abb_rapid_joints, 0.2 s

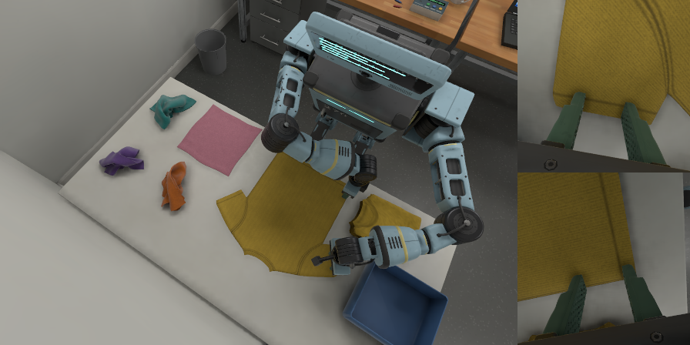R joints 123 -14 -106 100 -90 72 24, 295 138 821, 0 0 -100, -100 0 0, 40. L joints 114 36 -97 88 87 -81 -6, 562 206 819, -1 0 -100, -85 -53 0, 40. Torso joints 377. Base. Camera 830 57 1898, -35 -22 -91, -53 84 1
T_ROB_R: MoveAbsJ [123.1,-14.1,-106.2,100.5,-89.6,72.3,24.3], vmax, fine, tool0;
T_ROB_R: g_MoveTo 40.0;
T_ROB_L: MoveAbsJ [114.4,36.3,-96.7,87.8,86.7,-80.8,-6.1], vmax, fine, tool0;
T_ROB_L: g_MoveTo 40.0;
Set_torso [377.3];
Set_base [0.0,0.0,0.0];

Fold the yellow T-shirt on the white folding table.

T_ROB_R: MoveAbsJ [122.9,-14.2,-106.6,100.3,-89.9,72.1,24.3], vmax, fine, tool0;
T_ROB_L: MoveAbsJ [114.1,36.2,-96.7,87.6,86.5,-80.6,-6.2], vmax, fine, tool0;
Set_base [-0.1,0.0,0.0];
